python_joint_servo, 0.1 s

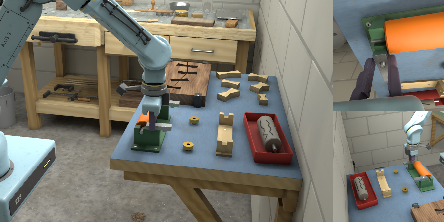R joints 0 27 21 108 -27 55 9, 511 132 73, 0 0 -100, -7 100 0, 24. Torso joints 460. Camera 683 -867 571, -12 90 -42, 99 15 3
arm.servo_j([-0.007, 0.465, 0.365, 1.890, -0.469, 0.959, 0.155])
arm.gripper.move(0.024)
torso.move(0.460)

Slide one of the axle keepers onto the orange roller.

arm.gripper.move(0.000)
